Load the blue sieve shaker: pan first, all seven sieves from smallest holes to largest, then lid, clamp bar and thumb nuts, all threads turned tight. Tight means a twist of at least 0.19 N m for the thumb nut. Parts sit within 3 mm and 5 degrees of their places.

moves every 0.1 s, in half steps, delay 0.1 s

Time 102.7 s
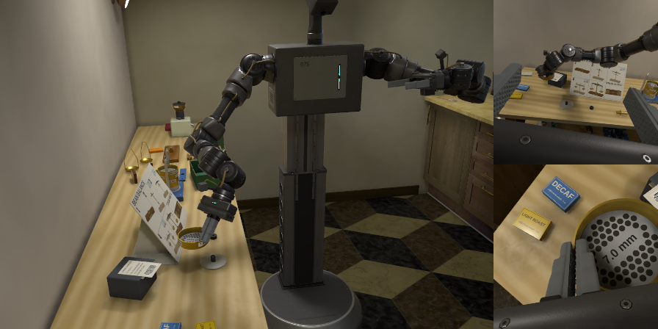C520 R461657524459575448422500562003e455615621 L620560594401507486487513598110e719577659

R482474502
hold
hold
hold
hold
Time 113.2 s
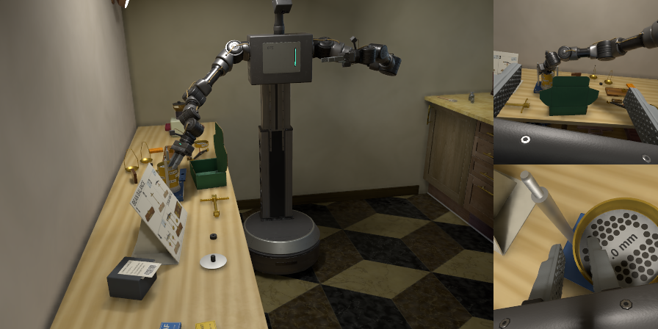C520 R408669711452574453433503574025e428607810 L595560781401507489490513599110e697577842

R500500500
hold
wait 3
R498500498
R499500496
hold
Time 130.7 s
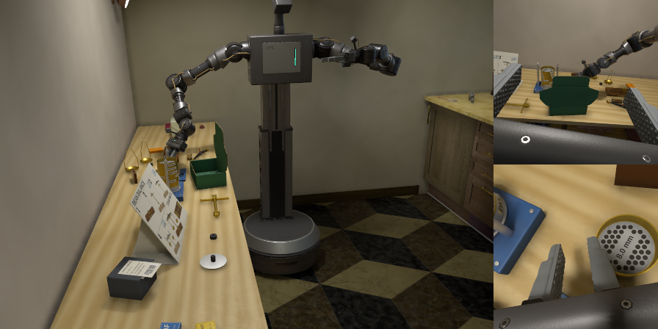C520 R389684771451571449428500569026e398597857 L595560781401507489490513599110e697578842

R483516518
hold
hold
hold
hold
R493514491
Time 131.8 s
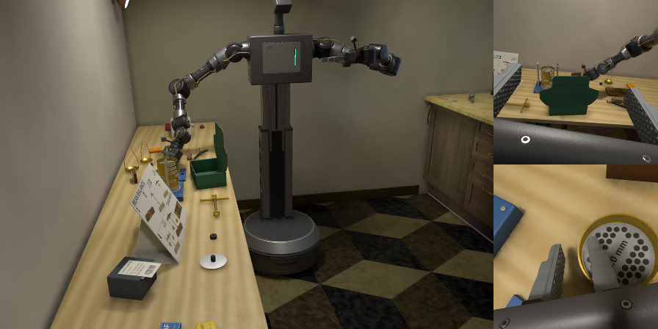C520 R383696770451571448427500569026e402604857 L595560781401507489490513599110e697577842

R500532500
R502524502
hold
hold
R500500500
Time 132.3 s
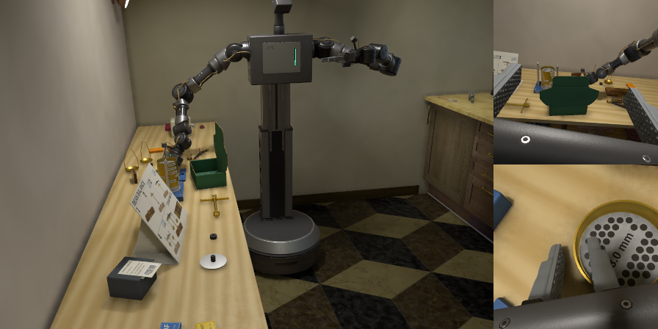C520 R383702770451570448427500569026e406610855 L595560781401507489490513599110e697577842

R500500500500500500474
R500500500
hold
hold
hold
hold
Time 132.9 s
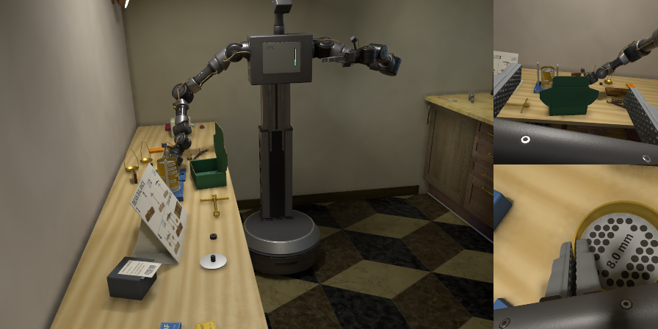C520 R383703770451570448427500568004e406610855 L595560781401507489490513599110e697578842

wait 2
R500478500
R500454498
R504428484
R510412471500502500500
R514400459
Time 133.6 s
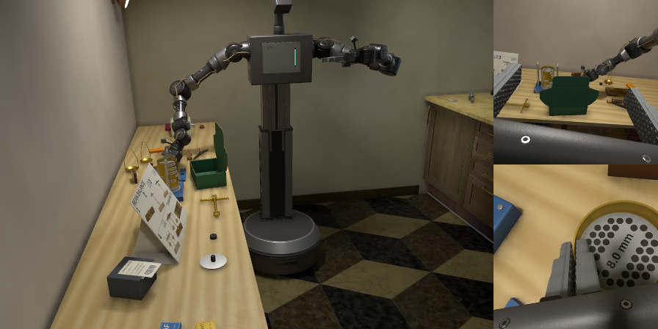C520 R383695769451570448427500569004e403605856 L595560781401507489490513599110e697578842

R516396454
R517400452
R517398450
R517400448500502500500
R519400446
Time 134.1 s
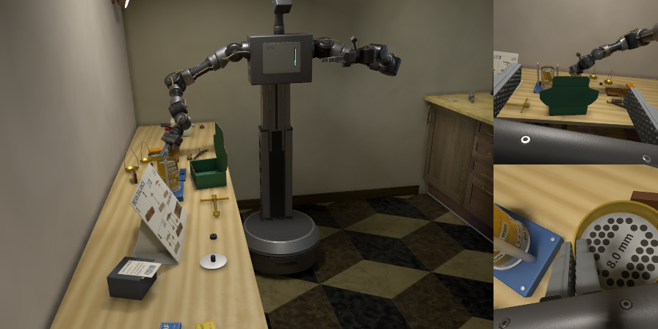C520 R387669758451570449428500569004e397594852 L595560781401507489490513599110e697578842

R522404444
R526410441502502500500
R531418436
R540426429500504500500e552536414
R551446422500504500500e563536408
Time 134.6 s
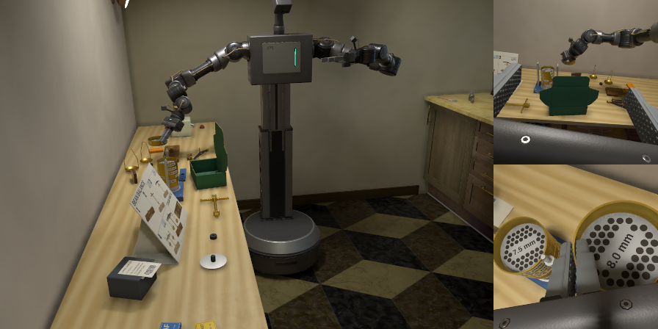C520 R393646743450571450429500570004e402595839 L595560781401507489490513599110e697578842

R562468418
R572490419500504500500
R581504424500504500500
R586520435500504502500
R580532444500504502500
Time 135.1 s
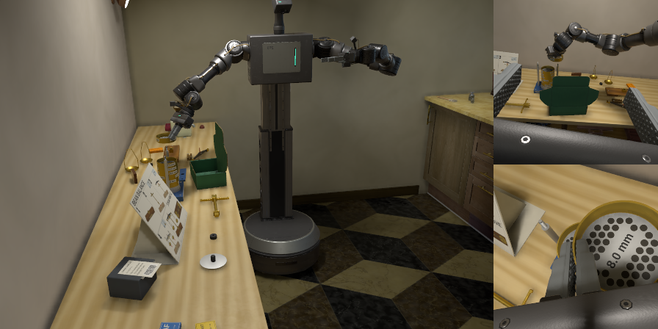C520 R409638723449571452432500573004e418602816 L595560781401507489490513599110e697577842

R540550455
R493560465
R453558477
R439546490
R444534496
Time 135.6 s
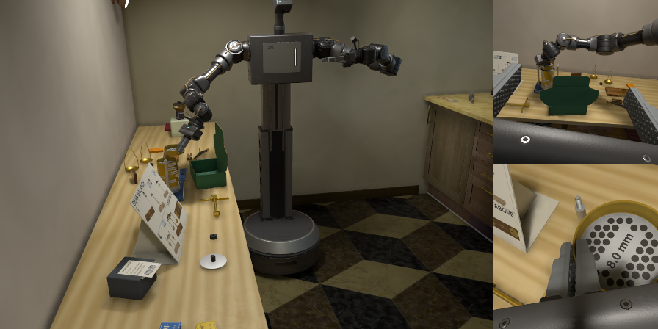C520 R416650711447571453433499574004e425600807 L596560781401507489490513599110e697577842

R460522499
R478510501
hold
R500500502
hold
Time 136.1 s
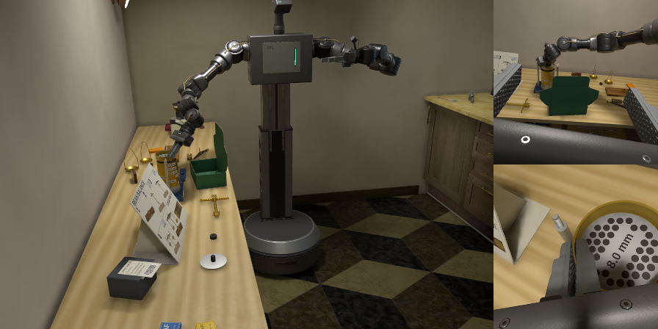C520 R407656710447571453433500574004e423598808 L595560781401507489490513599110e697577842

hold
R502504500
R506508501498502500500
R506510501
R502510502498500502500
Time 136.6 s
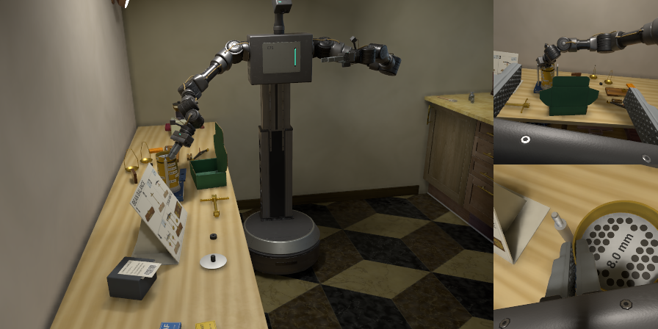C520 R407657710447571452433500574004e423599808 L595560781401507489490513599110e697577842

R500510502
R500510502
hold
hold
hold
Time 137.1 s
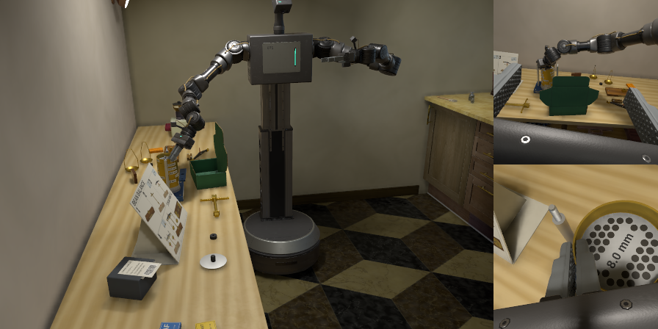C520 R408659710447570452433501574004e423600809 L595560781401507489490513599110e697577842

hold
R498502500500500500522
hold
hold
hold
hold
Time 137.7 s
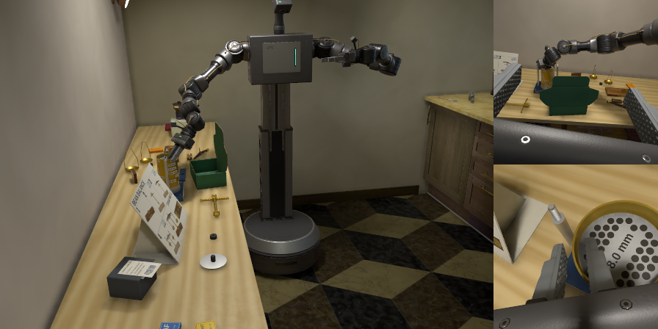C520 R408659710447570452433501574026e423600809 L595560781401507489490513599110e697577842

hold
hold
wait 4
R500482500
R504464503
R520448505502500498500
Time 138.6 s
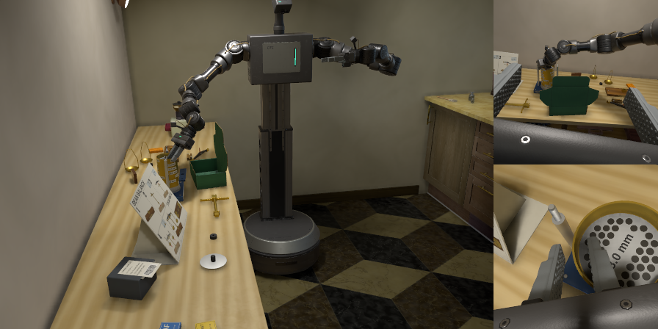C520 R408658710447570452433501574026e423599809 L595560781401507489490513599110e697577842

R537444509
R553454513502498498500
R558474518505496497518
R554492519
R540498518502498498500
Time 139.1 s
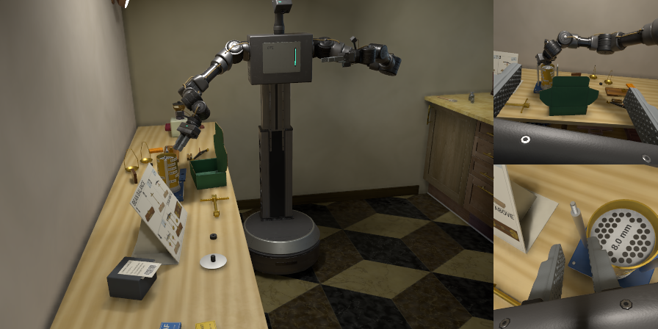C520 R417647713449571452432500573031e424600809 L595560781401507489490513599110e697577842

R523502511
hold
hold
hold
hold
hold
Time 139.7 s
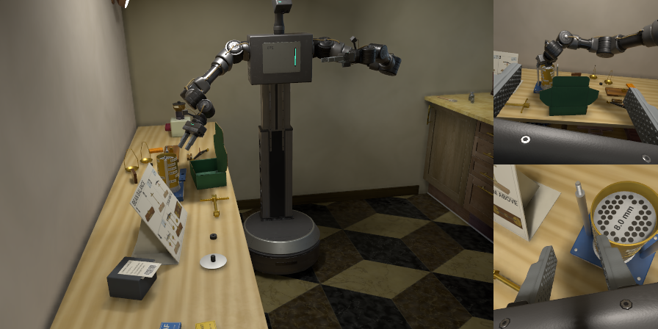C520 R423647716450572453431500573044e426603809 L595560781401507489490513599110e697577842

B502500500
B507500500
B514500500
B522500500
B530500500
B537500501
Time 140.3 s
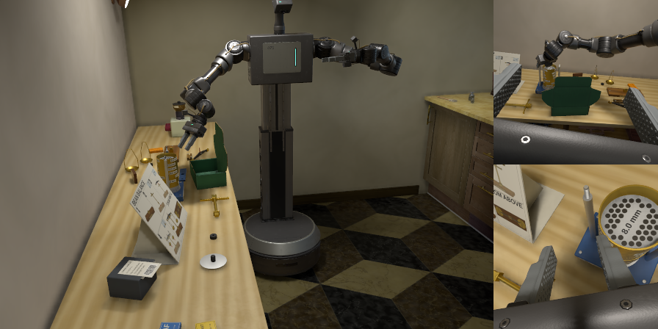C520 R423646711450572452431501573044e426603804 L596560777401507489490513599110e697577837

B543500501
B549500501
B555500500
B561500500
B566500500
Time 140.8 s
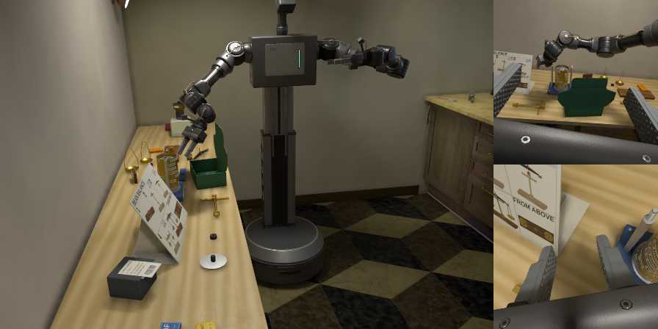C520 R425647688450572452431500573044e428603781 L598560754401507489490513599110e699577815

B569500501
B571500501
B573500501
B576500500
B576500501
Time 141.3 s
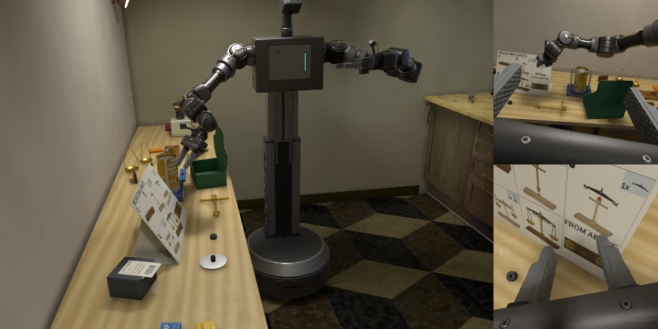C520 R429647652450572452431500573044e432603745 L601560718401507489490513599110e702577779

B576500501
B575500501
B572500500
B570500500
B567500500
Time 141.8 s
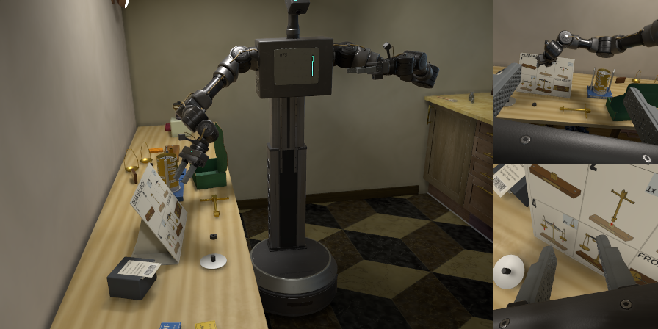C520 R433647613450572452431500572044e435603707 L605560679401507489490513599110e706577741

B562500501
B559500501
B552500501
B546500500
B539500500
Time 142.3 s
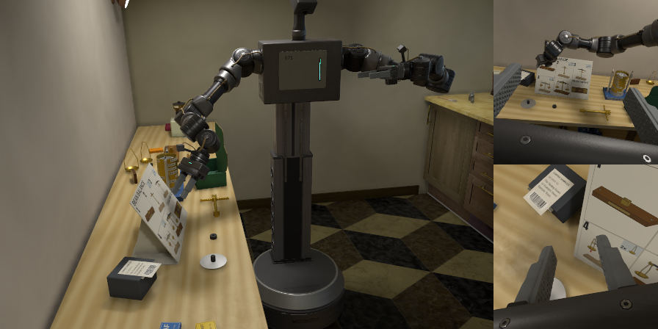C520 R436647581450572452431500572044e439603675 L608560647401507489490513599110e709577710

B533500500
B525500500
B518500500
B510500500
hold
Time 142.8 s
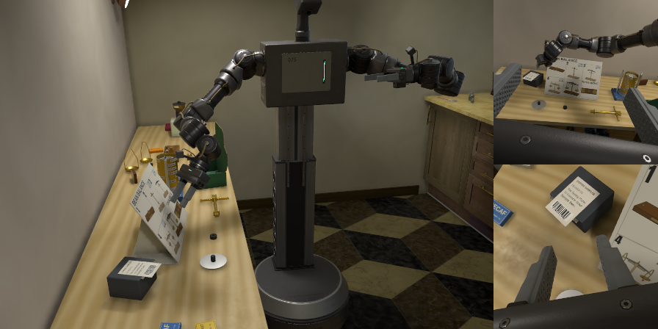C520 R438647565450572452431500572044e440603659 L610560632401507489490513599110e711577694

hold
hold
hold
hold
hold
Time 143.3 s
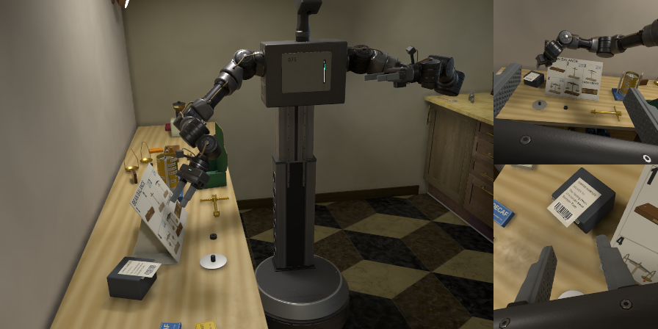C520 R438647565450572452431500572044e440603658 L610560632401507489490513599110e711577694

hold
hold
hold
hold
R512518504
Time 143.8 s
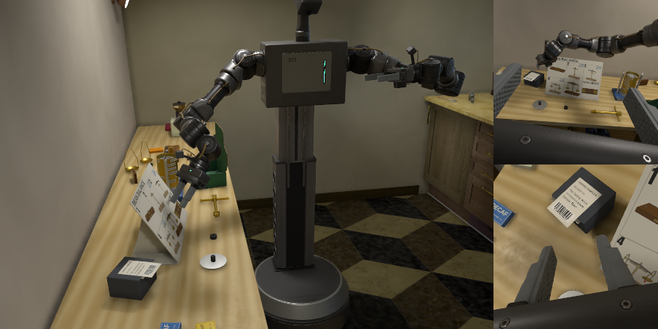C520 R438647565450572452431500572044e440603658 L610560632401507489490513599110e711577694

R525538507
R543562512502498498500
R552576515502496498500
R560586518502496498500
R562586518502496498500
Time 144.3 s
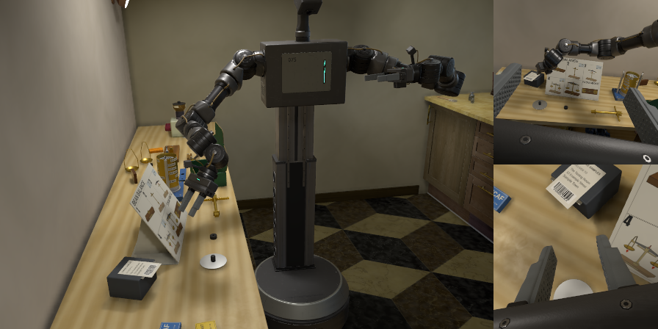C520 R445658567451573452430500571044e442606659 L610560632401507489490513599110e711577694

R564586517503496496500
R564584517
R556572516502498498500
R548560515
R537546511500498498500
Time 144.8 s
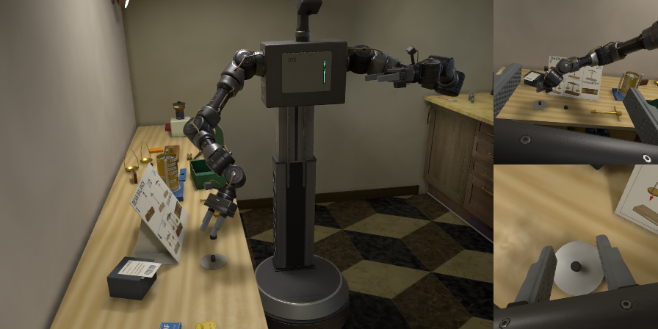C520 R461679571454575453428500570044e450612658 L610560632401507489490513599110e711577694

R525534507500498498500
R514516504
hold
hold
hold
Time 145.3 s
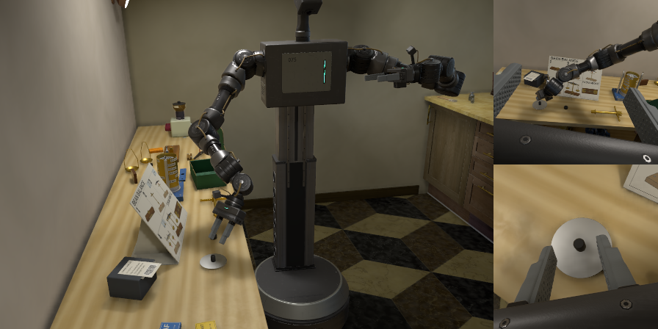C520 R467687573455576452428500569044e454615658 L610560632401507489490513599110e711577694

hold
R491512493
R484526484
R481540479
R485548480500498500500
R489548488
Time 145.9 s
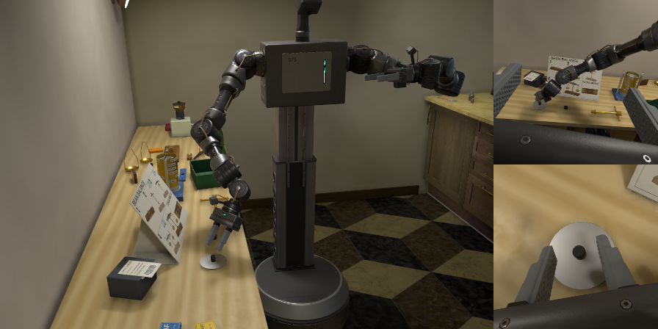C520 R464693570455576453428500569044e456614656 L610560632401507489490513599110e711577694

R497542495
R500532500
R500524500
R500512500
R500504500
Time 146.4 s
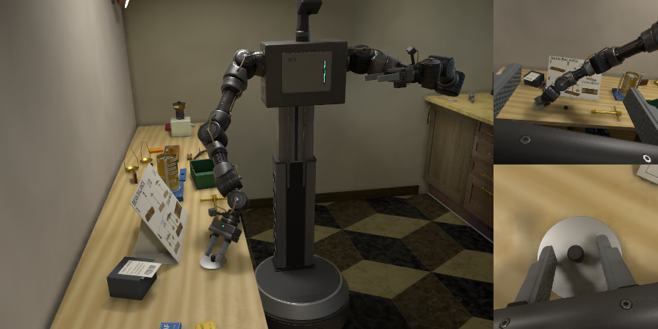C520 R463702569455576452427500568044e463616654 L610560632401507489490513599110e711577694

hold
R500500502500500500460
R500500502500500500460
R500500500500500500460
R500498500500500500464
hold
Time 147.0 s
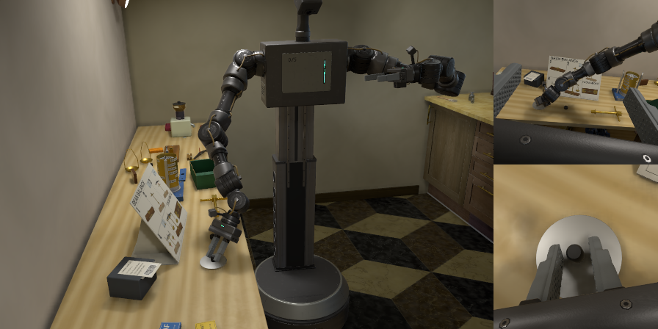C520 R463702569455576452427500568021e463616654 L610560632401507489490513599110e711577694

hold
R500500500
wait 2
R500480500
R498458500
R490434497
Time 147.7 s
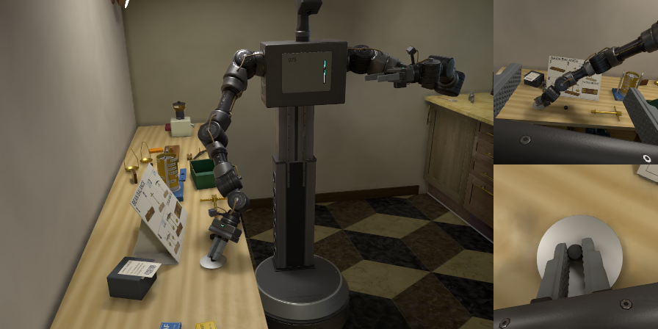C520 R463701569455576452427500568015e462616654 L610560632401507489490513599110e711577694

R480418495
R471406492500502500500
R465402489
R463402489500502500500
R461400489
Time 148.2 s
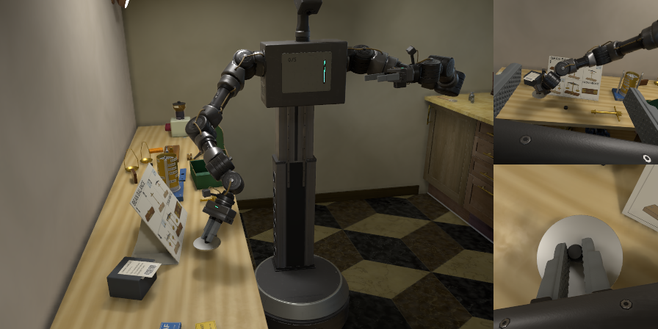C520 R458680567455576452427500569015e451610656 L610560632401507489490513599110e711577694

R461402489500502500500
R461404487
R460406482500504500500e493484491
R456412480
R459422478500504500500
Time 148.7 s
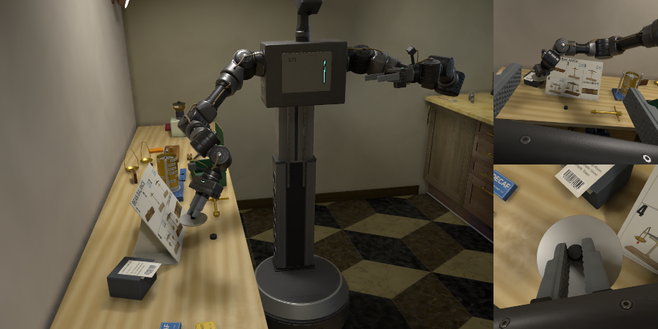C520 R448655564454576453428500570015e445604655 L610560632401507489490513599110e711577694

R463432479
R468450480500502502500
R472464482500502502500
R485480490
R495492495
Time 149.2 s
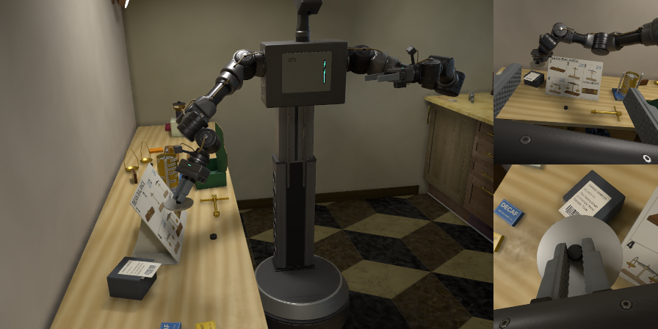C520 R439640559453575454430500571015e444598651 L610560632401507489490513599110e711577694

hold
hold
hold
R500500502 B496500500
B490500500
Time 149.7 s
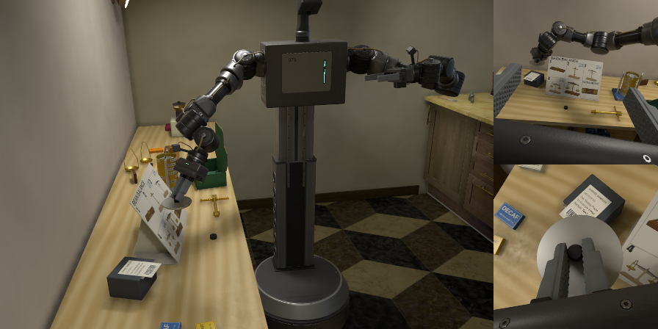C520 R438639558453575454430500572015e444597651 L610560632401507489490513599110e711577694

B482500500
B475500501
B467500501
B461500501
B454500500
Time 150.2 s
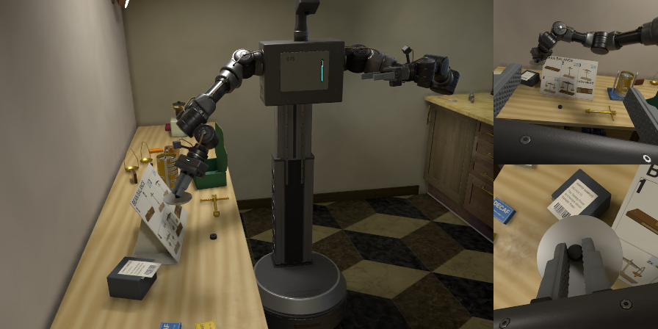C520 R437639570453575454430500571015e443597660 L609560643401507489490513599110e710577704

B448500501
B444500501
B438500501
B435500501
B430500501
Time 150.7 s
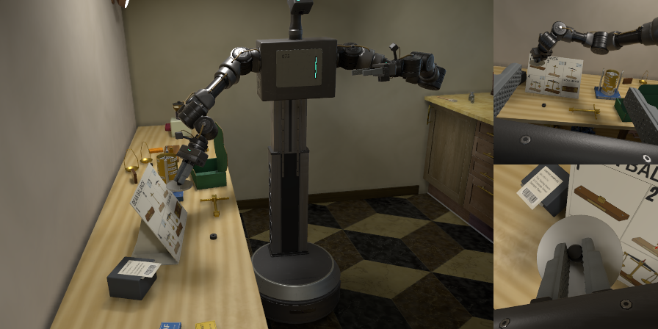C520 R435639598453575454430500571015e441597687 L606560672401507488489513599110e707577731

B427500501
B425500501
B424500502
B424500502
B423500502
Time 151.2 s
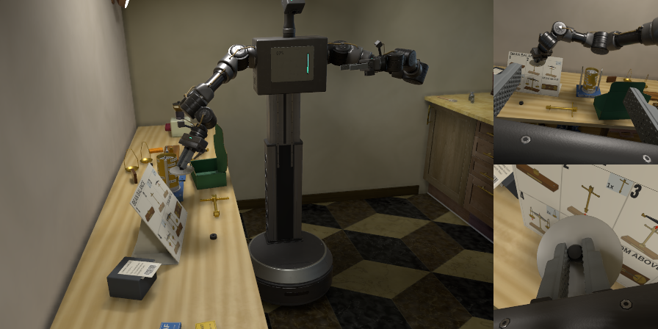C520 R432639635453575453430500571015e437597724 L603560710401507488489513599110e704577769

B424500501
B426500501
B429500501
B432500501
B436500501
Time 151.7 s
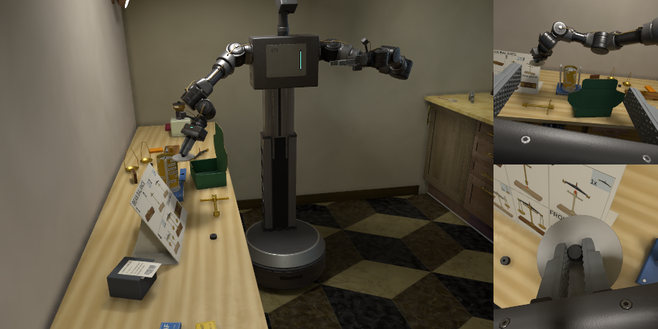C520 R429639673453575453429500571015e434597762 L599560749401507487488513598110e700577808

B440500501
B445500501
B450500501
B457500501
B464500501
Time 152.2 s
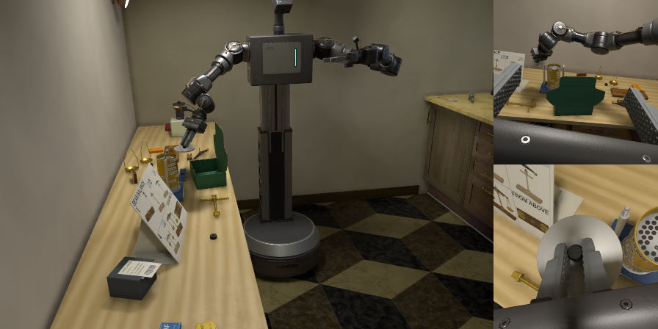C520 R426639701454575453429500570015e431597791 L597560778401507487488513598110e697577838

B470500501
B478500500
B485500500
hold
hold
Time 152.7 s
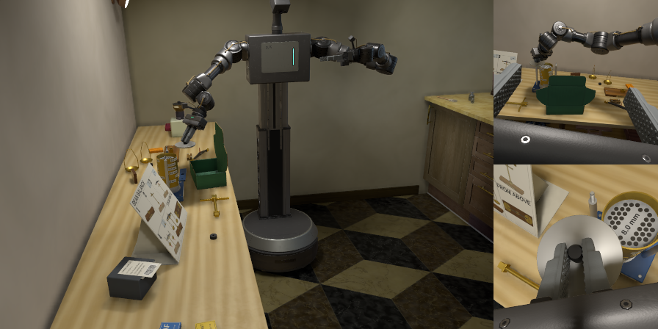C520 R425639713454575453429500570015e429597805 L595560790401507487488513598110e695577853

hold
hold
hold
hold
hold
